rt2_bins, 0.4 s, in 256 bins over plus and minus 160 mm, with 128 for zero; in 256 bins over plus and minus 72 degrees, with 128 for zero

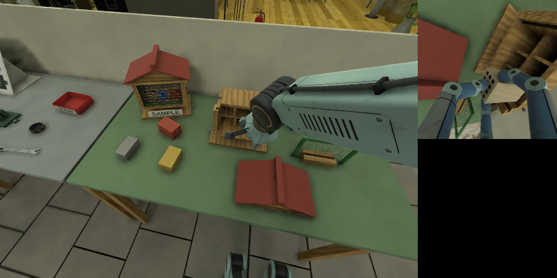R 430 144 171, 45 -2 -89, 89 -6 45, 30, tips 0 -7 143, 28 12 146, -29 13 146. Base. Camera 55 224 600, 61 12 -79, 19 -98 0

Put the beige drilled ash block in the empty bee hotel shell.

0 134 119 125 129 130 126 227 128 128 128 128 128 128 128 128 128 128 128 128
